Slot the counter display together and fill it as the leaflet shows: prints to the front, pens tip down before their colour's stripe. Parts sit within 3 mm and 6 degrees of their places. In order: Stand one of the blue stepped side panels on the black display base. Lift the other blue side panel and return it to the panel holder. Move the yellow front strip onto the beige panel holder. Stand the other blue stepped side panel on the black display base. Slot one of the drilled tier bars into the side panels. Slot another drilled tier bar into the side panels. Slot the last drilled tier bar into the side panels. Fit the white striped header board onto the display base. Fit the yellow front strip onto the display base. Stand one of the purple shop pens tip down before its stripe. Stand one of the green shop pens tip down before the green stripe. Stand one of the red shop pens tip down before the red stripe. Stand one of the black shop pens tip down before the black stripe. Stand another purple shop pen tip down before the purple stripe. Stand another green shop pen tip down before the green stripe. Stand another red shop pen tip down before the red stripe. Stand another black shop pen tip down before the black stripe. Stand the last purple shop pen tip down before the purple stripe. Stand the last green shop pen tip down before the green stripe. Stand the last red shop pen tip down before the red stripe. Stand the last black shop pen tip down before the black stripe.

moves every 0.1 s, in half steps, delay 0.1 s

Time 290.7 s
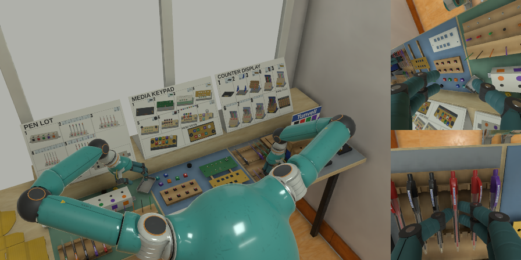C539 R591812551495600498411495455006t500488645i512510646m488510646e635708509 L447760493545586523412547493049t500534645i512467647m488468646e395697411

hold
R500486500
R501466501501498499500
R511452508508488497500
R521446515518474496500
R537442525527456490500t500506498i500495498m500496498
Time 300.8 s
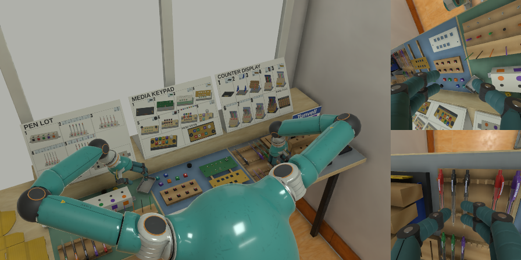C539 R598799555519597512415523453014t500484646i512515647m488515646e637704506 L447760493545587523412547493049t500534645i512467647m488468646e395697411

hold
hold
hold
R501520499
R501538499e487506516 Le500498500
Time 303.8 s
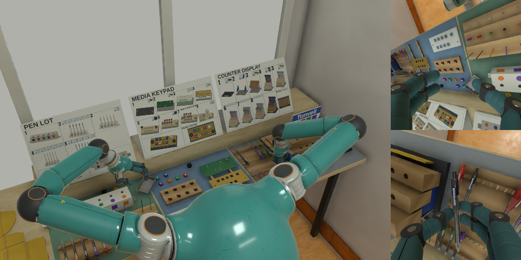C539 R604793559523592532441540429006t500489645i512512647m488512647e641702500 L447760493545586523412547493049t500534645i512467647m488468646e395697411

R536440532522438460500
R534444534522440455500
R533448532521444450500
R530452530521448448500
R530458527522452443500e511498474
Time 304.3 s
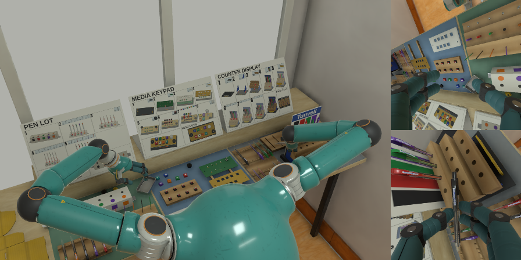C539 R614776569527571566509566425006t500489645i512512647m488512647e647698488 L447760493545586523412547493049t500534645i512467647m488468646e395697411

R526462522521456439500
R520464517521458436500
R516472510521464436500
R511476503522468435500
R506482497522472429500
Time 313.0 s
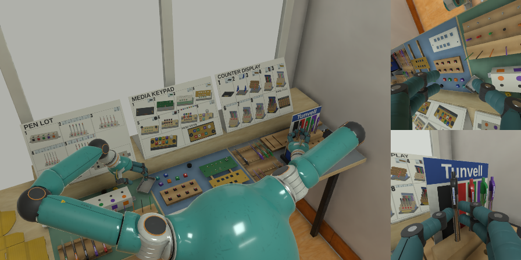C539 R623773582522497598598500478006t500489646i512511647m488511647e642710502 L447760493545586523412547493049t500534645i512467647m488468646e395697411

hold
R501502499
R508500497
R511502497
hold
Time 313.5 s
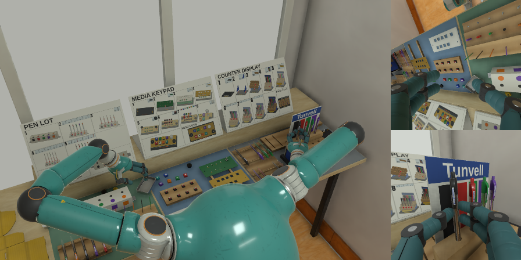C539 R623773582522497598598500478006t500489646i512511647m488512647e642711502 L447760493545586523412547493049t500534645i512467647m488468646e395697411

R500504500
R494506503
R496510501
R499510501
R500506500
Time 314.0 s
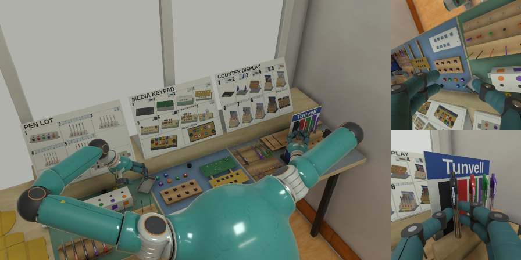C539 R622775582522497598598500478005t500489646i512511647m488511647e641712503 L447760493545586523412547493049t500534645i512467647m488468646e395697411

hold
hold
hold
Rt500507497i500494497m500493497
Rt500503499i500498499m500497499
Rt500499500i500501500m500501500
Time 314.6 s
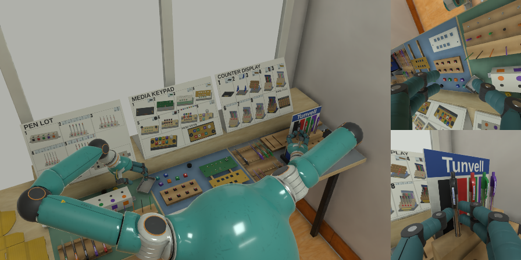C539 R622775582522497597598500478006t500488646i512511647m488512647e641712504 L447760493545586523412547493049t500534645i512467647m488468646e395697411

Rt500498500i500502500m500502500
Rt500497500i500503500m500503500
Rt500496500i500504500m500504500
Ri500503500m500502500
Ri500501500
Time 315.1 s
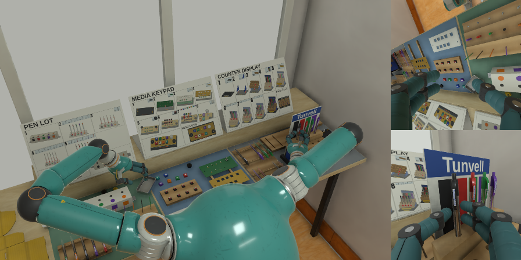C539 R622775582522497598598500478014t500484646i512515647m488516647e641712504 L447760493545586523412547493049t500534645i512467647m488468646e395697411

R500500497t500500499
R494500480m500499499
R488502460
R473500459497500508500
R452496472494502520500
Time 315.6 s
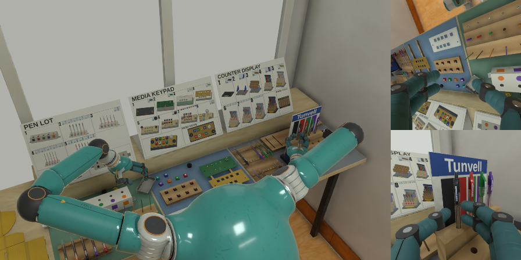C539 R620776576522498598598501478015t500484645i512516647m488515647e642712503 L447760493545586523412547493049t500534645i512467647m488468646e395697411

R426494506487506538500
R408494536482510555500
R411500547479514564500
R425508547478520568500
R442512541478526568500
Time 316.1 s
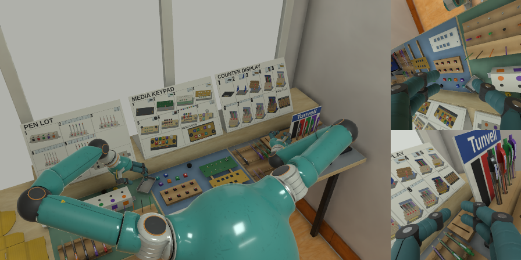C539 R600776581526524594585540466015t500484645i512516647m488515646e638712507 L446760493545587523412547493049t500534645i512467647m488468646e395697411

R455516534479530567500e476490524
R463520528481534565500
R469522526481538562500
R475526523478542560500
R477526520478546557500
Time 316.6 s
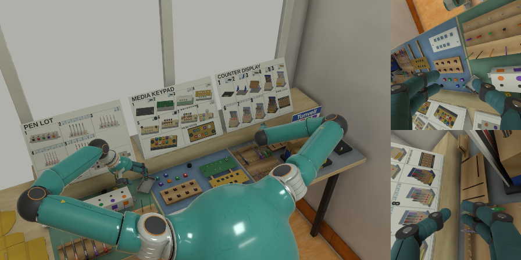C539 R588782590528558576533569435015t500484645i512516647m488515646e631711514 L447760493545587523412547493049t500534645i512467647m488468646e395697411

R480528517479550552500
R482528513478554548500
R482530510478558545500
R482534507479560541500
R483534506479562535500
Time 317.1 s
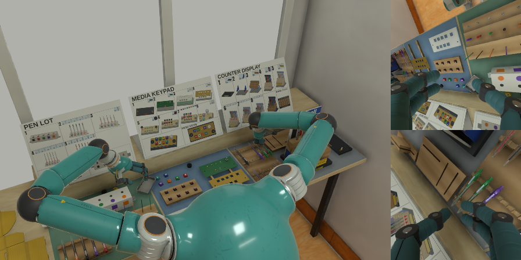C539 R582790593525585547463553424015t500484645i512516647m488515646e624715521 L447760493545587523412547493049t500534645i512467647m488468646e395697411

R486528503478562531500
R487524501479556524500
R489522500482548518500e463516520
R492518500485538513500
R493512501489530509500
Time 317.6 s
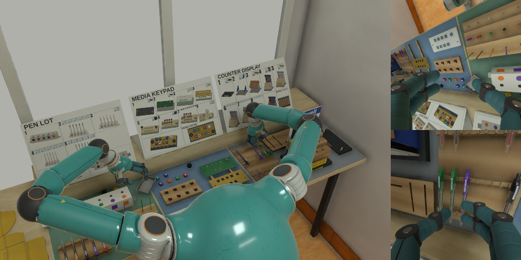C539 R578798593519597516418525448015t500484645i512516647m488515646e613721527 L447760493545587523412547493049t500534645i512467647m488468646e395697411

R496510499494516503500
hold
R500500500500500500500
hold
R500502500
R501514501
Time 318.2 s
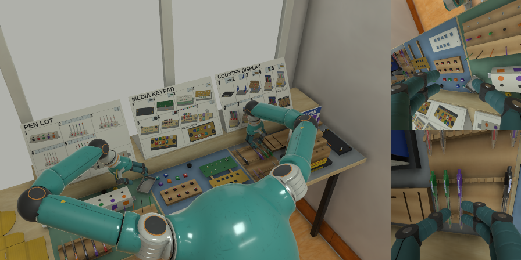C539 R578799593518598510413521456015t500484645i512516647m488515646e610723529 L447760493545586523412547493049t500534645i512467647m488468646e395696411

R501526501
R500532500
R501534499
R500530500
R500526500500502500500
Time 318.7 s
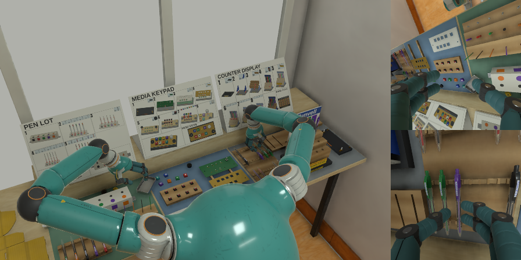C539 R578805593518598510413521456015t500484645i512516647m488515646e609726529 L447760493545586523412547493049t500534645i512467647m488468646e395696411

R500522500
R500520500
R500514500
hold
hold
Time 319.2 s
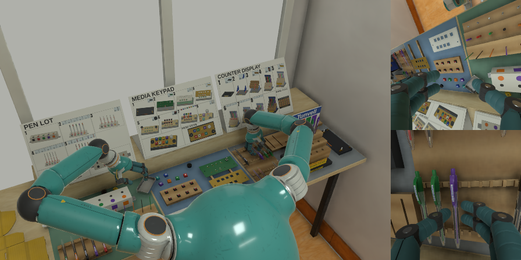C539 R578812593518598510412521457015t500484645i512516647m488515646e608730529 L447760493545586523412547493049t500534645i512467647m488468646e395696411

hold
Rt500504500i500494499m500495500
hold
Rt500504500i500494500m500495500
Rt500499500i500495500m500498500
Rt500503499i500498499m500498499
Rt500507497i500496498m500495498
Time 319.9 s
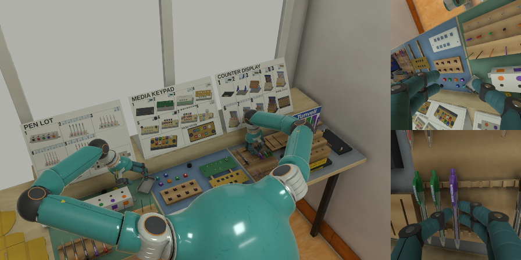C539 R578812593518598510412521457008t500486646i512511647m488511647e608730529 L446760493545586523412547493049t500534645i512467647m488468646e395696411

Rt500510496i500494497m500493497
Ri500494497
R500490500t500509497i500493497m500492497
R501474499
R506456491500496500500
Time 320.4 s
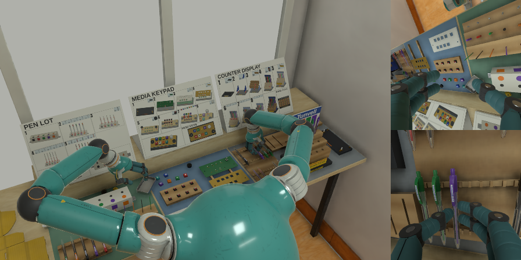C539 R578810593519598510412521457005t500488645i512510646m488511646e608729529 L447760493545586523412547493049t500534645i512467647m488468646e395697411

R514442480503490497500m500493497
R530428464507484496500
R548418446510474493500e583430450
R565418437511462489500e590424432
R580424439514454483500
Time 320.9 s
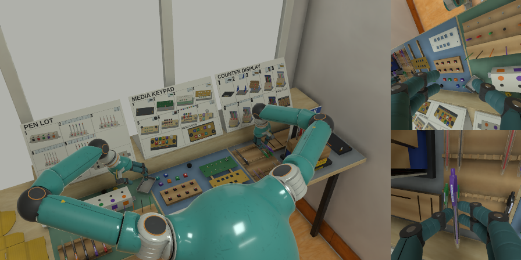C539 R587792583521596520422529444005t500488645i512510646m488510646e622717522 L446760493545586523412547493049t500534645i512467647m488468646e395697411

R589432447518446479500
R592448456520438472500
R592456464520436463500
R588466474520438457500
R582474483521440453500
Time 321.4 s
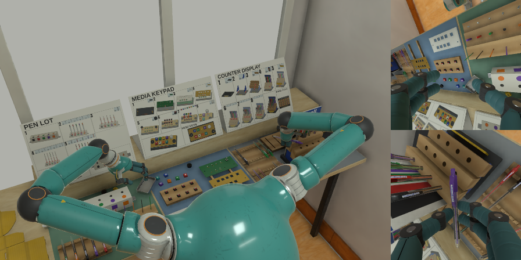C539 R611775572526582551473557422005t500488645i512510646m488510646e643699495 L447760493545586523412547493049t500534645i512467647m488468646e395697411

R578478490521442450500
R572482493520446446500
R565486497521452442500e505484460
R559490503522456438500
R554490508522458435500
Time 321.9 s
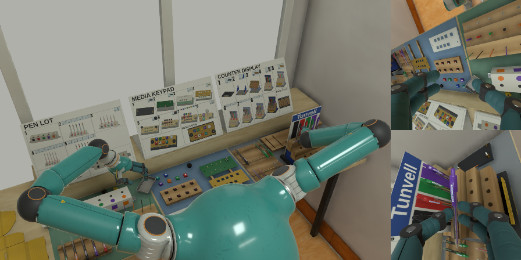C539 R632770570528554579544566439005t500488645i512510646m488510646e648689478 L447760493545586523412547493049t500534645i512467647m488468646e395697411

R551490511522464432500
R542494511522468429500
R538496515522474429500
R533498521522478426500
R530502527521484433500
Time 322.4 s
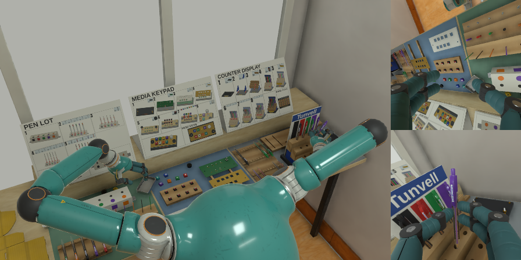C539 R644767574525518595591528470005t500488645i512510646m488510646e647692482 L447760493545586523412547493049t500534645i512467647m488468646e395697411

R527506535517492452500
R523512542510496473500
R517518545504498490500
R510516535
R504508518500502500500
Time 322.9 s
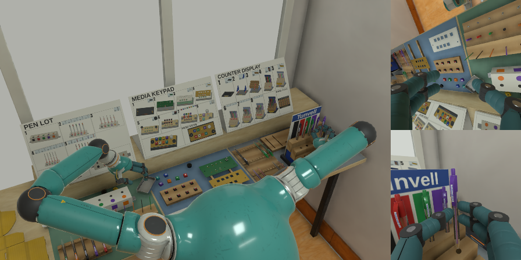C539 R651770585522500598598500478005t500488645i512510646m488510646e646703493 L447760493545586523412547493049t500534645i512467647m488468646e395697411

hold
hold
hold
R499502499
R500506497
R501510496
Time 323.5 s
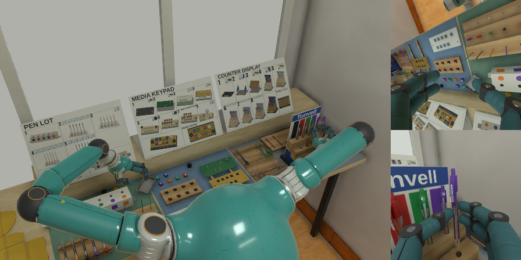C539 R651771586523500597597500477005t500488645i512510646m488510646e646705495 L447760493545586523412547493049t500534645i512467647m488468646e395697411

R501510496
R501510496
R500512497
R500512500
R500510500
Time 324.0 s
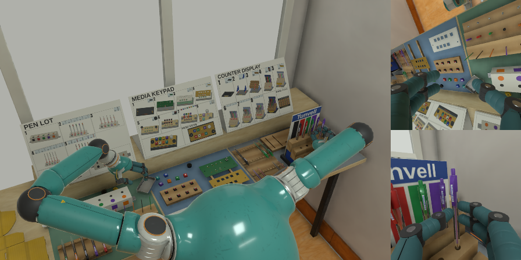C539 R651774585522500597597500478005t500488645i512510646m488510646e645706496 L447760493545586523412547493049t500534645i512467647m488468646e395697411

R500510500
R500512503
R501512504
R501510504
R500510503
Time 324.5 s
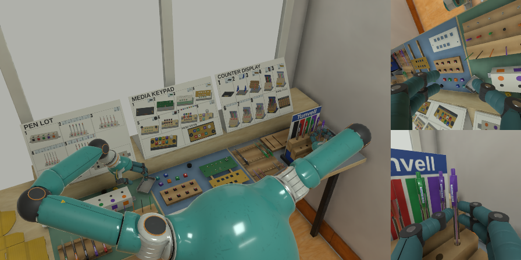C539 R651777586523500597597500477005t500488645i512510646m488510646e645709497 L447760493545586523412547493049t500534645i512467647m488468646e395697411

R500510503
R500510500
R499506496
R497504492
R499502490
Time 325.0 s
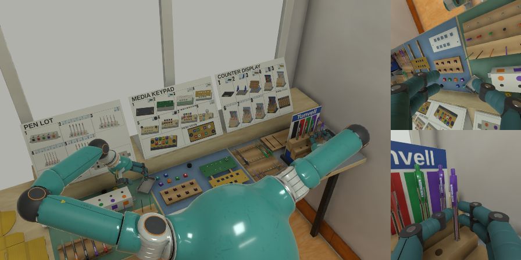C539 R651779585523500597597500477005t500488645i512510646m488510646e645711499 L447760493545586523412547493049t500534645i512467647m488468646e395697411

R500502497
R501502507
R503502511
R500502506
R497502497
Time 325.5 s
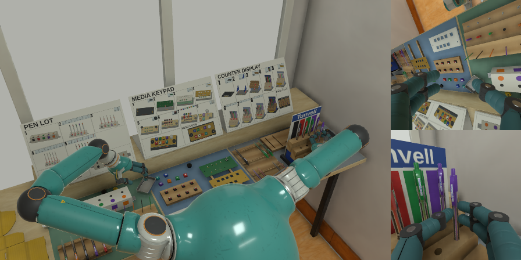C539 R651780586523500597597500477005t500488645i512510646m488510646e644711499 L447760493545586523412547493049t500534645i512467647m488468646e395697411

R497502492
R497502492
R500502500
R503502506
R503502508
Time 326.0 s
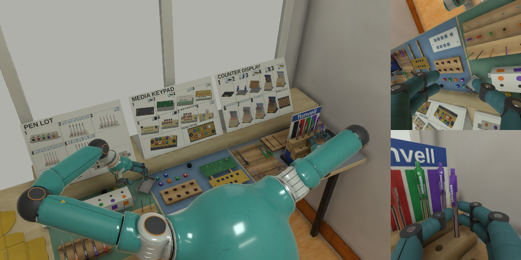C539 R651780585523500597597500477005t500488645i512510646m488510646e644711499 L447760493545586523412547493049t500534645i512467647m488468646e395697411

R501504507
R500506500
R499508496t500509496i500493497m500494498
R499510496
R499512499
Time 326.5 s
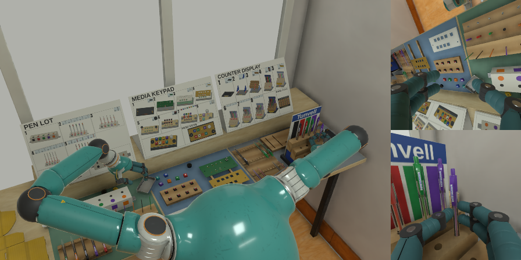C539 R651782585523500597597500477005t500488645i512510646m488510646e644713500 L447760493545586523412547493049t500534645i512467647m488468646e395697411

R500508500
R500504500
hold
hold
Rt500508496m500494498
Rt500504498i500497499m500497499
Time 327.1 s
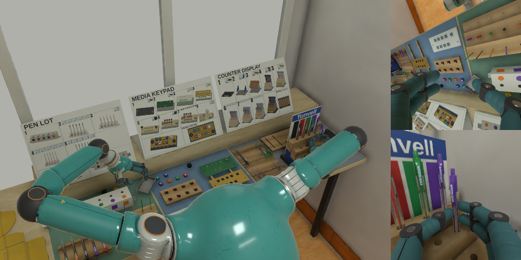C539 R651783585523500597597500477005t500488645i512510646m488511646e644714500 L447760493545586523412547493049t500534645i512467647m488468646e395697411

Rt500499500i500501500m500501500
Rt500498500i500502500m500502500
Rt500497500i500503500m500503500
hold
Ri500502500m500502500
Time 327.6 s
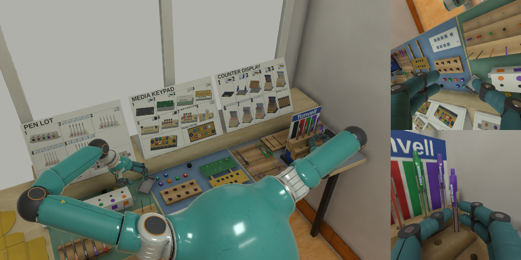C539 R651783585523500597597500477010t500486645i512512646m488513647e644714500 L447760493545586523412547493049t500534645i512467647m488468646e395697411

R497500483i500502500
R491500460499498501500m500501500
R483496452499500507500m500501500
R476492453496502516500
R469488463487506535500
